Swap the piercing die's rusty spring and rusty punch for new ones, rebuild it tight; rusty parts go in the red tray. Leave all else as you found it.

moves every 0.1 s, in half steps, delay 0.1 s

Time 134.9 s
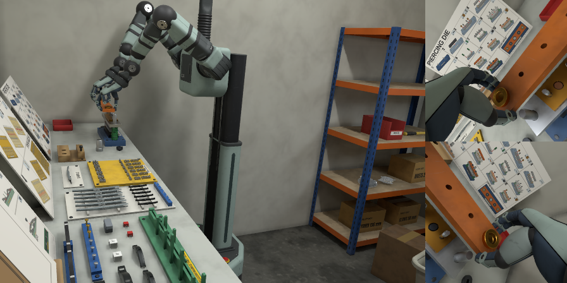C515 R369579678500600500413500450045t513508605i520566605m506564605r491536547e414472720 L391578630501600501595499531044t513491605i520433605m505434605r492464547e454484606

R429520465 L429522467
R440538472 L440536472e465560498
R450550476 L450550476e464566501
R463560482501500502500 L463562482
R473566487 L474566489
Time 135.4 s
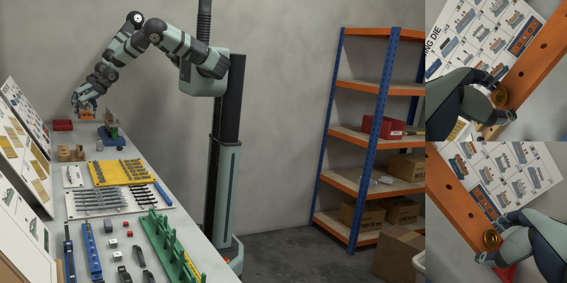C515 R351590669501600500413500450045t513508605i520566605m506564605r491536547e404487713 L372590622501600501595499531044t513491605i520433605m505434605r492464547e445498607

R486570491 L484570493
R493570494 L492570497
R499562498 L497562499
R502550499 L503550501
R502532499 L504534500
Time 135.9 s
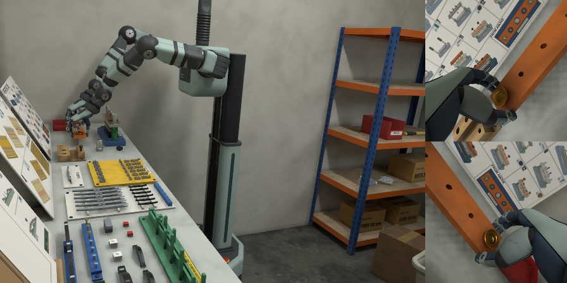C515 R347608668500600500413501450045t513508605i520566605m506564605r491536547e399501709 L368608620501600501595499531044t513491605i520433605m505434605r492464547e441511609

R504520500 L505522502
R504506500 L505508502
R504498500
hold
L503492501
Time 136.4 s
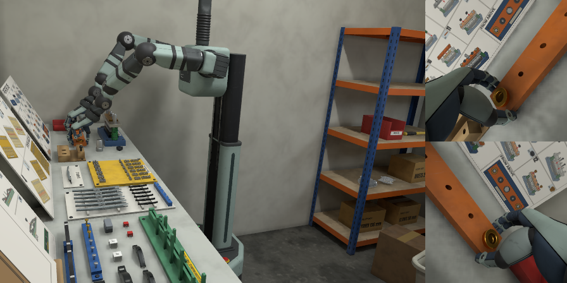C515 R347615668500600500413500450045t513508605i520566605m506564605r491536547e398507708 L368615621500600501595500531044t513491605i520433605m505434605r492464547e440516609

Rt500530494r500501500
hold
hold
R504496500 L504496500
R504500499 L504500500
R506504498498498501500 L504502499
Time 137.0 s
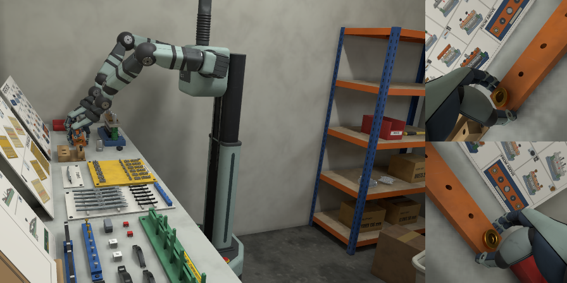C515 R347615668500600500413500450045t513508605i520566605m506564605r491536547e398507708 L368615621500600501595500531044t513491605i520433605m505434605r492464547e440516610

R506504498 L504504499498500501500
R504504500 L504504500
R504504500 L505504502
R504492500 L504494500
L504492500
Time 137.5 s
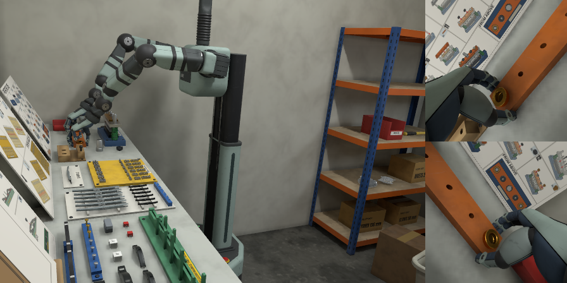C515 R347616667500600500413500450045t513508605i520566605m506564605r491536547e398509708 L368616620500600500595500531044t513490605i520433605m505434605r492464547e439518610

hold
hold
hold
hold
R503500501t500517498i499492499m500492498 L503500501t501483498i499509499m500508498
Rt500502500i500499500m500499500 L503502501t500498500i500501500m500501500
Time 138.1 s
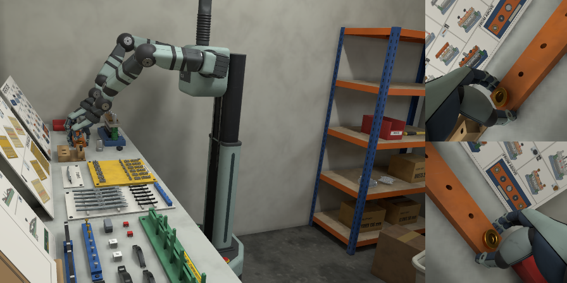C515 R347616667500600500413500450045t513508605i520566605m506564605r491536547e398509708 L368616620500600500595500531044t513491605i520433605m505434605r492464547e440518610

Rt500499500i500501500m500501500 L503500501500500500500t500501500i500499500m500499500
R503496501 L504496500
R503482501i500501500m500501500 L504482500i500499500m500499500
R504462500t500499500i500501500 L504462500t500501500i500499500m500499500
R505438502t500496500i500504500m500504500 L507440502t500504500i500496500m500496500
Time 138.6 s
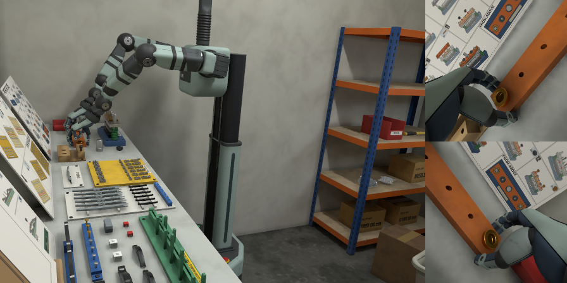C515 R347614667500600499414500450049t513505605i520568605m506566605r491536547e398506708 L368614620500600500595500531049t513493605i520431605m505432606r492464547e440515610

R508422503t500495500i500507500m500509500r500499504 L512422504t500506500i500493500m500493500r500501504
R513408506t500494500i500510500m500512500r501497505 L521412509t500507500i500490500m500490500
R523402510r501498505 L534408515i500493500r500501505
R538406515t500498500r500499504 L549414522i500497500r500501505
R552416523r500500504 L562422528
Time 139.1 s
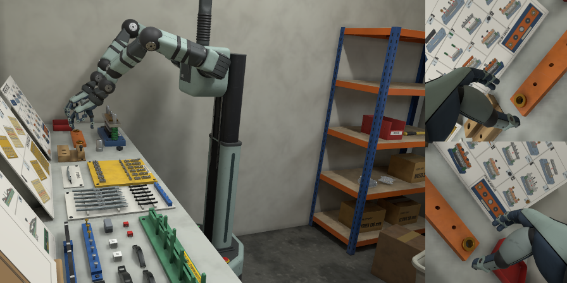C515 R349594668499600499414499450066t513499605i520578605m506577606r492534551e403490712 L372595622500600500595500531065t513500605i520421606m505423606r492466551e444500608

R568436532502500499500t500501500 L574434531e536442488
R583456537 L581448537
R589478541 L583466539
R587496542 L580484536500500500500t500499500
R571518535 L562514528
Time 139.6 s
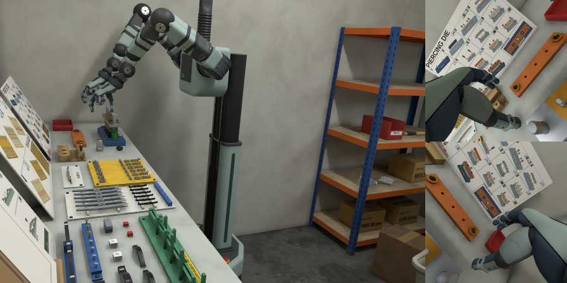C515 R368579677499600500414499449067t513500605i520579605m506579605r492534555e415471719 L392579631499600500595501531067t513501605i520421606m505421606r492466555e454483606

R552534523 L539540519
R528538513 L519546510
R510530505 L506534504
R504516500 L503518501
L504504500
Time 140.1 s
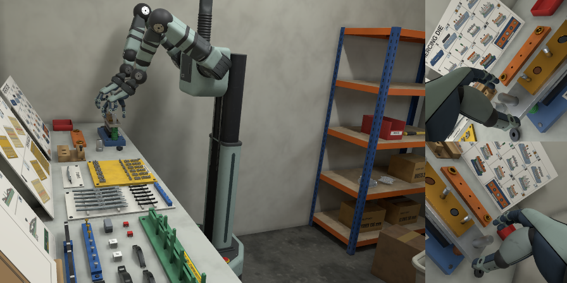C515 R380587682500600500414500450067t513500605i520579605m506579605r492534555e413473718 L401587635500600500595500531066t513500605i520421606m505421606r492466555e451486609

hold
R504498500
L502500499
R500510500500502500500 L500510500
R500522500 L500520500
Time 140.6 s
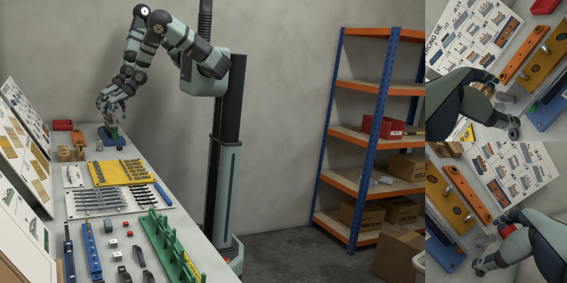C515 R380587682500600500414500450067t513500605i520579605m506579605r492534555e413474718 L402588635499600500595501531066t513500605i520421606m505421606r492466555e450487609

R502530499500502500500 L500528500
R503532501 L503532501
R503528501 L503526501
R503518501 L503518501
R504508500
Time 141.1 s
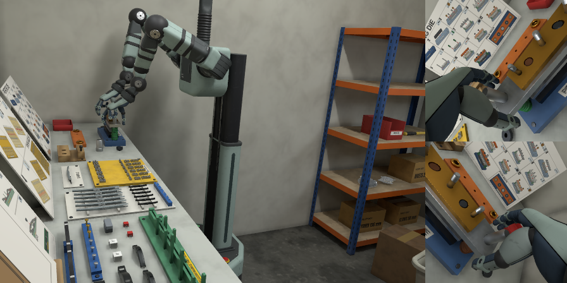C515 R380595683500600500413500451067t513500605i520579605m506579605r492534555e408480715 L401595635500600500595500531066t513500605i520421606m505421606r492466555e447492610

L504502500
hold
hold
Rt500501500i500498500m500498500 Lt500499500i500501500m500501500
Rt500504500i500495500m500495500 Lt500496500i500504500m500505500
Ri500495500 Li500504500
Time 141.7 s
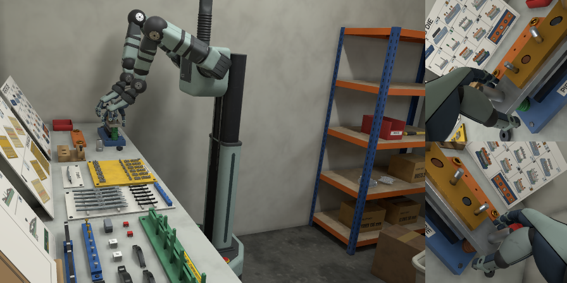C515 R380596683500600500413500451063t513501605i520577605m506577605r492534555e408480715 L401596635500600500595500531064t513499605i520422606m505423606r492466555e447492610

Rt500504500i500495500m500495500 Lt499496500i500504500m500505500
Rt500504500i500495500m500495500 Lt499496500i500504500m500505500
Rt500504500i500495500m500495500 Lt500496500i500504500m500505500
Rt500504500i500495500m500495500 Lt500496500i500504500m500505500
Rt500504500i500495500m500495500 Lt500496500i500504500m500505500
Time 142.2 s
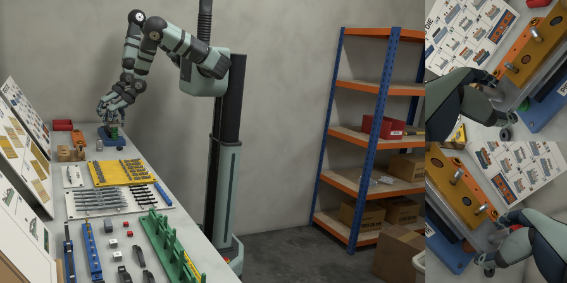C515 R380596683500600500413500451050t513507605i520569605m506569606r492534555e408480715 L401596635500600500595500531051t513493605i520429605m505431606r492466555e447492610

Rt500504500i500499500m500495500 Lt500500499i500504500m500505500
Rt500499500m500494500 Lt500501500i500505500m500503500
Rt500507500i500496500m500497499 Li500505500m500500499
Rt501521498i499490499m499492498r500500498 Lt500492500i500502500m500504499
Rt502534492i499484497m499486495 Lt501477497i499507499m500510497r500500498
Rt502535491i498483497m499484495r500500497 Lt502466493i499514498m499515496
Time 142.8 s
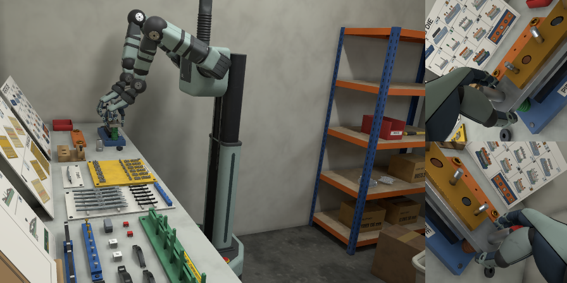C515 R380596683500600500413500451045t513509605i520567605m505566605r492534554e408480715 L401596635500600500595500531047t513493605i520433606m505434605r492466555e447492610

R502496499t502535490i498481496m500482494 L503496501t503465491i499517497m499517495r500500497
R500486500r500500498 L502486499t503465490i499519496m499519494
R500472500r500500498 L500472500r500500498
R502462499r500500498 L501460502500500500500t502465490r500500498
R504456500 L505456502i498518496r500500498
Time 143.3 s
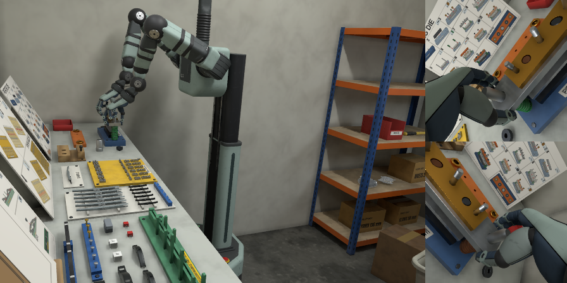C515 R380593682500600500413500451044t513510605i520567605m506566605r492534551e409478716 L401593635500600500595500531044t513490605i520433605m505434605r492466551e448491610

R506450500i499481496r500500498 L507452502
R504452500 L504452500r500500498e519480488
R503458501 L502456499e517484489
R502462499r500501498 L502462499e517484494
R502464499 L502464499r500499499e516482498
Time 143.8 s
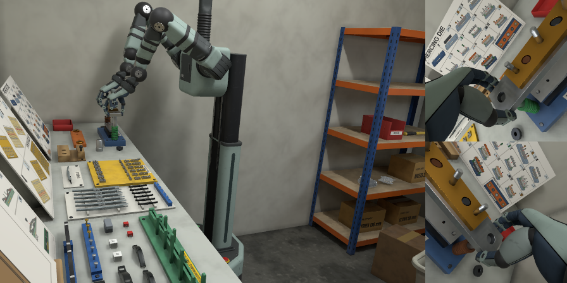C515 R380582682500600500413500451044t513510605i520567605m506566605r492534548e417469720 L401582635500600500595500531044t513491605i520433605m505435605r492466549e454483608

R504468500 L503466501e515484499
R505478502 L505476502e508492499
Rr500501500 Le502498499
Lt502465490r500499499
R502494499
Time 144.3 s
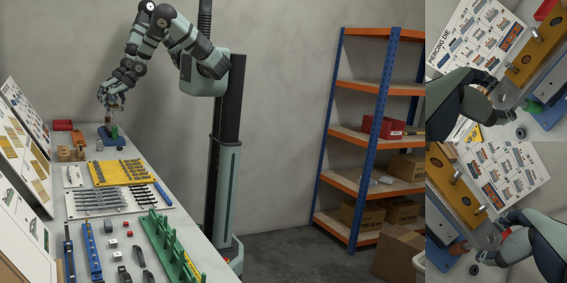C515 R380579683500600500413500451044t513510605i520567605m506566605r492536547e419467721 L402578635500600500595500531044t513491605i520433605m505435605r492465548e456480608

hold
hold
hold
R483492489 L481492490
R457494478 L455494479
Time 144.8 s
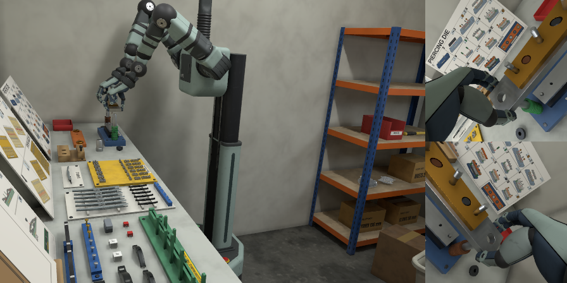C515 R380579682500600500413500451044t513510605i520567605m506566605r492536547e419467721 L401578635500600500595500531044t513491605i520433605m505435605r492464547e455480608

R437496469 L435496469
R426498464 L426500464
R424504463 L424506463
R429512465 L429514465501500502500
R437528471 L437528471
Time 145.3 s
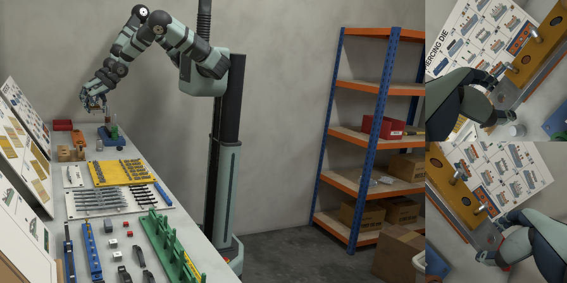C515 R360581673500600500413501451044t513510605i520567605m506566605r492536547e413474717 L382581626501600500595499531044t513491605i520433605m504435605r492464547e452486606

R447540473 L447542473
R461554481 L461556481t501464490m500518495r500499500
R475562486500500500500 L474562489
R489558494 L490558495
R499546498501498502500 L499546498
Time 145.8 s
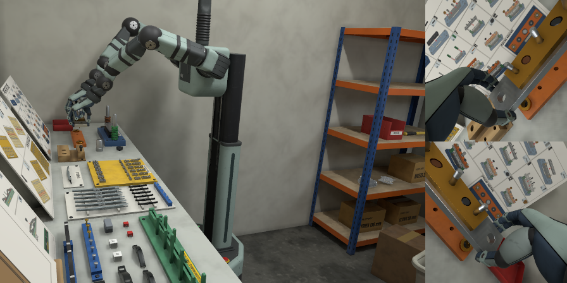C515 R348598668501600501413501451044t513510605i520567605m506566605r492536547e402493710 L369598620501600501595499531044t512491605i520433605m505435606r492464547e443503608

R504532500 L504530500
R507520502 L507518502
L505506502
R504496500
hold
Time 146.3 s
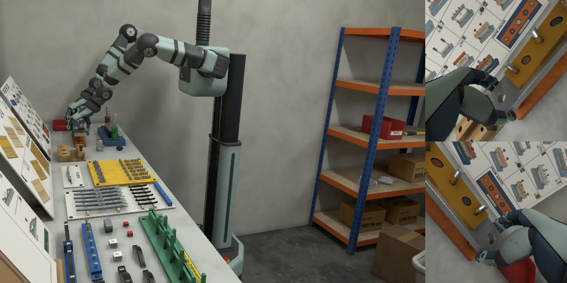C515 R348604668500600501413501451044t514510605i520567605m506566605r492536547e401498708 L369605620500600501595500531044t512491605i520433605m505435606r492463547e442508609

R504492500
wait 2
R504490500 L505490502
R506488500
L505490502
hold
R504492500
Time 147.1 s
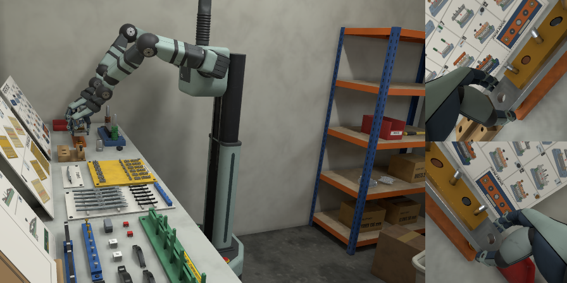C515 R348604668500600501413501451044t514510605i520567605m506566605r492536547e401497708 L369604621500600501595500531044t512491605i519433605m505435606r492463547e442508609

hold
R504494500 L504494500
R504498499498500501500 L504498500
R504502499 L502502499
R504504499499500503500 L502502499498502501500
R504504500 L503502501
R504504500 L505502502
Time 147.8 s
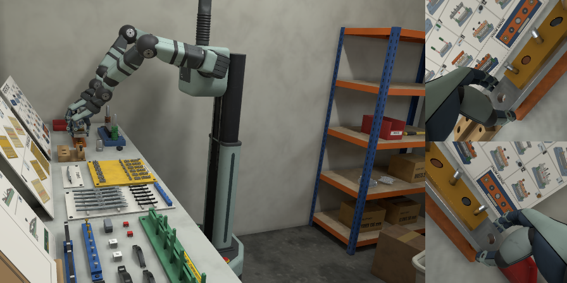C515 R348606667500600500413500451044t513510605i520567605m506566605r492536547e400499708 L369606620500600500595500531044t512491605i519433605m505435606r492463547e441509609

R504502500 L505504502
R504502500 L504504500
R504504500 L504504500
R504504499 L504504500
R504502500 L505504502
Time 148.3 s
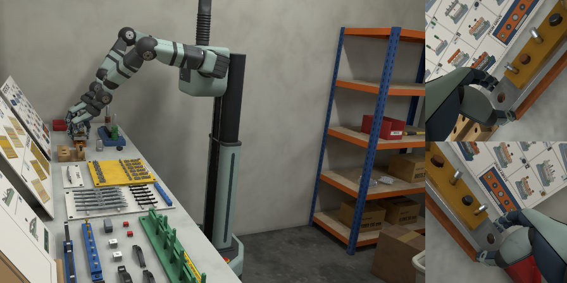C515 R348609667499600500413500451044t514510605i520567605m506566605r492536547e400502708 L369609620500600500595500531044t512491605i519433605m505435606r492463547e441511609

R504502500 L505502502
R504504500 L505502502
R504504500 L503504501
R504492500t500535490 L504492500
hold
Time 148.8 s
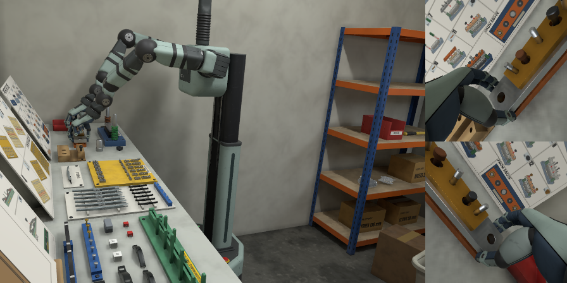C515 R348612667499600500413499451044t513509605i520567605m506565605r492536547e399504707 L369612620500600500595500531044t512491605i519433605m505435606r492463547e440513610

hold
hold
hold
hold
Rt501533491i498482497m499483495 L503492501t501466491i499517497m500517495
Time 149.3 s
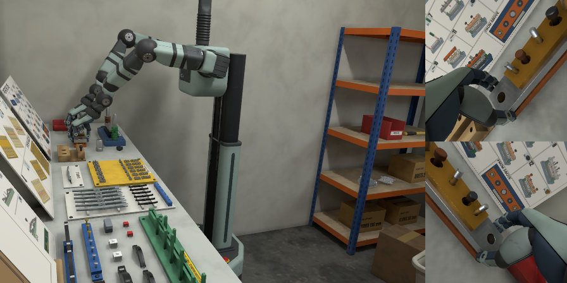C515 R348612667499600500413500451044t513509605i520567605m506565605r492536547e399504707 L369611620500600500595500531044t512491605i519433605m505435606r492463547e440513610

R504498500500500500500t500517498i499491499m499492498 L503500501t500483498i499508499m501508498
R504500500t500499500i501500500m501500500 Lt500501500i500499500m500501500
Ri500501500m501501500 Lm500499500
R503496501i500501500 L504496500i500499500
R503482501t500501500i500501500m500501500 L504482500500500500500t500500499m500499500
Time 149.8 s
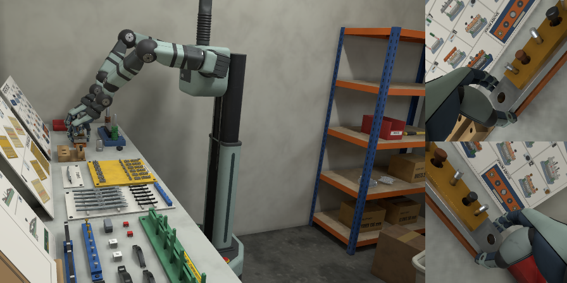C515 R348612667499600500413499451048t513507605i520568605m506567606r492536547e399504707 L369611620500600500595501531048t512493605i519432605m505433606r492463547e440514610

R504468500t500499500i500501500m500501500 L505464496t500501500i500499500m500499500
R512458487t500496500i500505500m500505500r500500501 L514456475t500505500i500495500m500495500r500500501
R520458469500498500500t500494500i500508500m499508500r500499504 L526460449500504500500t500506500i500492500m500493500r500501504
R527462447500486500500t500494500i500509500m499509500r500499504 L533470423500506500500t501506500i500491500m500491499r500503505
R532470432500476500500t500497500i500505500m499505500r500499505 L537480407500508500500t501502500i501495500m500494499r500502506
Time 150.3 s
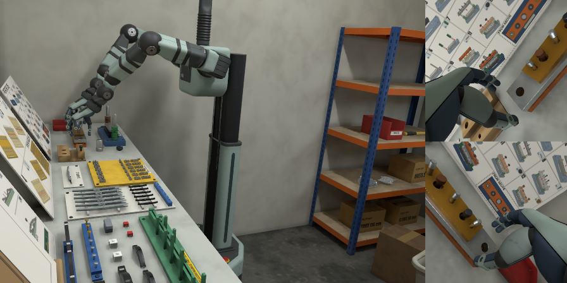C515 R350603663499600500414499449059t513503605i520575606m506573606r492535549e401498706 L372603613499600500596501529059t512498604i519425605m505427606r492464549e444506605

R535474424500474500500i500501500r500499504 L539484401500508500500i501499500
R538474421500474500500t500501500i500499500r500499504 L540486403500508500500t500499500r500500503
R537476428500476500500 L535486414500506500500i500501500
R533480440500482500500 L533488423500506500500e538504455
R524484456500486500500 L525488441500504500500
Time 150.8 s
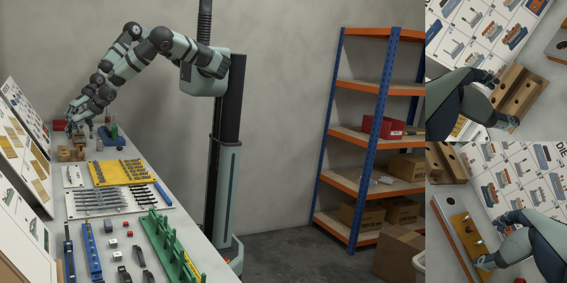C515 R360596641499600500429500430063t513501605i520577606m505577606r492534555e408495697 L382599586499600500598501522064t513499604i520423605m505422605r492466555e458501587

R514490471499490498500 L517492461
R508494486 L509496484
L503498497
hold
hold
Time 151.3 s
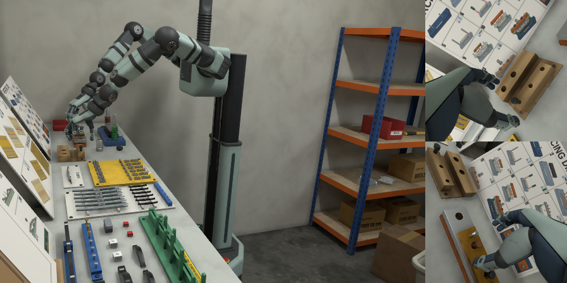C515 R362595637500600500432500427063t513501605i520577606m505577606r492534555e409495695 L384598580499600500598501522064t513499604i520423605m505422605r492466555e461501584

hold
hold
R499498503 L499498503
R498500505
R500500504
L501498504
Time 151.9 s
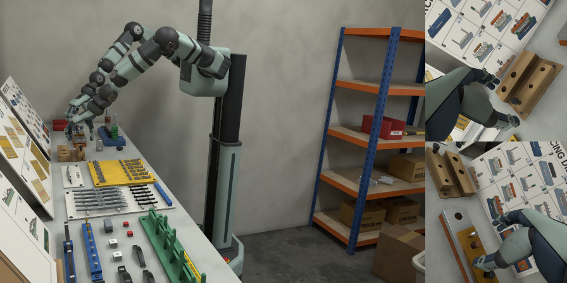C515 R362595637500600500432500427063t513501605i520577606m505577606r492534555e408496696 L384598580499600500598501522064t513499604i520423605m505422605r492466555e461501584

hold
hold
R501510502501500502500t500503500i500498500m500497500 L502508506499502498500t500496500i500503500m501504500
R501524502t500506500i500494500m500493500 L504518509t500493500i500506500m501507500
R501532502t500509500i500491500m500490500 L505528507t500490500i500509500m500510500
R501532502t500511500i500489500m500489500 L503530503t500489500i500511500m500511500
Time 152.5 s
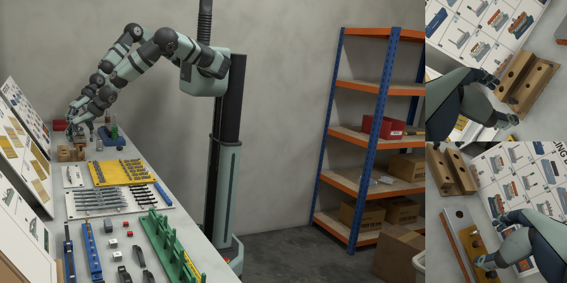C515 R361598637500600500432500427058t513504605i520575606m505574606r492534555e408498695 L384600581500600500598500521057t513496604i520426605m505426605r492466555e460502585

R503528501t500510500i500489500m500495500 L501524502t500489500i500511500m500511500
R503520501t500508500i500496500m500495500 L501516504i500503500m500503500
R503510503t500503500i500496500m500496500 L503506503t500502500i500501500
Rt499500500i500499500m500499500 Lt500501500i500502500m500502500
R501498504t500507499i499493499m500495499r500500499 Lt500499500i500502500m500501500
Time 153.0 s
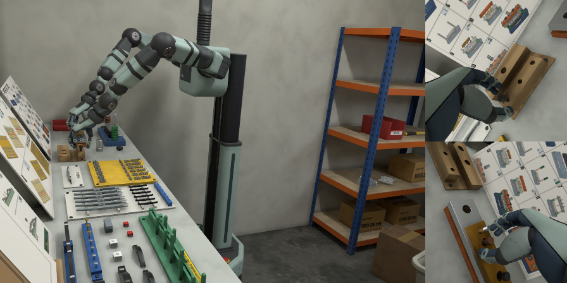C515 R361604637500600500432500427033t513517605i520562606m505562606r492534555e407503694 L384606581500600500598500521036t513485605i520436606m505436605r492466555e458506585

Rt500501500i500498500m500499500r499500500 L501498502t501484497i499508498m500507498r500500499
Rt500505499i500497499m500496499r500500499 Lt500499500i500502500m500501500r500500501
Rt499500500i500499500m500499500r500500501 Lt500499500i500504500m500504500
Rt500504500i500496500m500495500 Lt499500501i500503501m500503501r500500501
Li500504500m500504500
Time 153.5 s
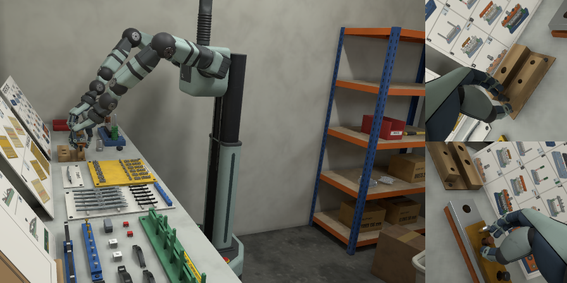C515 R361604637500600500432500427025t512520604i520558605m505559605r492534555e407503694 L384606581500600500598500521026t513480604i520442605m505441605r492466556e458507585

Rt500504500i500496500m500495500 Lt500496500i500505500m500504500
Rt500504500i500495500m500495500 Lt500496500i500505500m500505500
Rt500504500m500495500 Lt500496500i500505500
Rt500504500i500495500m500495500 Lt500496500i500505500m500504500
Rt500504500i500495500m500495500 Lt500496500i500505500m500505500
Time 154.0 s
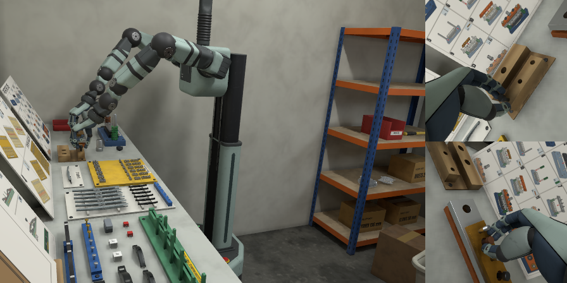C515 R361604637500600500432500427012t513526604i520551605m505551605r492534556e407503694 L384606581500600500598500521013t513474604i520449605m505448605r492466556e458507585

Rt500504500i500495500m500495500 Lt500496500i500506500
Rt500499500i500495500m500495500 Lt500496500i500503500
Rt500503499i500498499m500499499 Lt500494498i499504498m500503498r500500499
Rt501508497i499498498m500498498r500500498 Lt501489496i499505497m500505497r500500497
Rt501514496i499497498m500497498 Lt501489496
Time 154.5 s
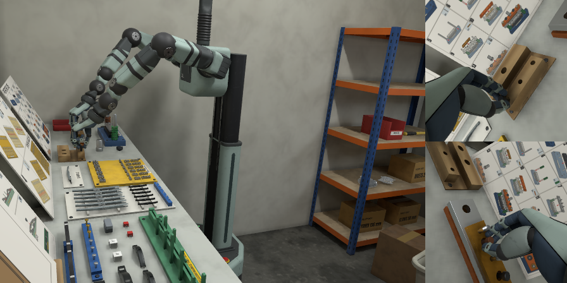C515 R361604637500600500432500427008t513526605i520547606m505546606r492534556e407503694 L384606581500600500598500521007t513471605i520453606m505451605r492466556e458506585

R501496504i499496498m500496498r500500497 L503496501t501489496i499506498m499506498
R501482504t501511497i499494498 L501480504r500500498
R501464504t501509497m500495497r500500498 L501464504t501490497r500500498
R503452503r500500498 L502452506m500507497r500500498
R500446506r500500498 L499450513
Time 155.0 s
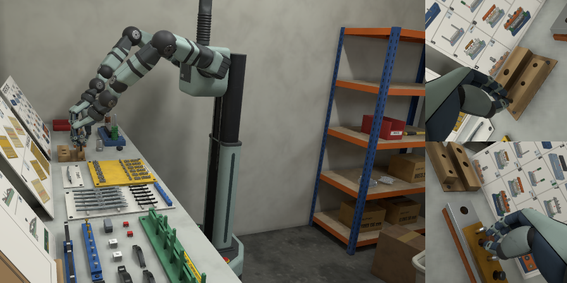C515 R361601637500600500432500427005t513530604i521548605m505547605r492534552e407500694 L384603581500600500598500521004t513469604i520455605m505451605r492466552e459504585

R489442521500502500500 L484454543r500500498
R475446540503506501500m499496498r500500498 L470462574500504500500
R460466563508512505500 L462468592
R450488577512520508500 L462474596500504500500r500499498
R445504581512522510500t501510497i498494498r500501498 L464478595500506500500e464500546
